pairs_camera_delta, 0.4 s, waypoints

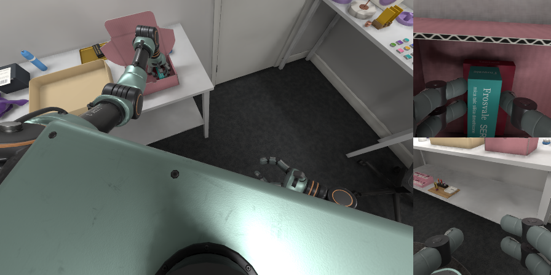R 207 115 584, -79 -33 51, 53 -78 32, 35, tips 0 -26 146, 12 25 147, -12 25 147. L -245 -338 829, -6 24 97, -93 35 -15, 29, tips 0 24 145, 12 -21 147, -12 -22 146. Base. Head 17 68. Camera 680, 0 -38 -93

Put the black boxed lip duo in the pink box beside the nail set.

R: position x=+0 y=+0 z=+0 grip=+1 thumb thumb_x=+0 thumb_y=+0 thumb_z=+0 index index_x=+0 index_y=+0 index_z=+0 middle middle_x=+0 middle_y=+0 middle_z=+0 | L: position x=+0 y=-2 z=-3 grip=+7 thumb thumb_x=+0 thumb_y=+3 thumb_z=+0 index index_x=+0 index_y=-4 index_z=+0 middle middle_x=+0 middle_y=-3 middle_z=+0 | base forward=+0 left=+0 turn_left=+0.0
